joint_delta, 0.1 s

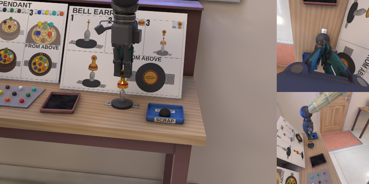R joints 127 19 49 105 -58 -60 -84, 700 0 115, 0 0 -100, 54 84 0, 3. Torso joints 523. Camera 454 -835 425, 31 86 -40, 95 -32 5

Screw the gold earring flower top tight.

R529473459500543534734497
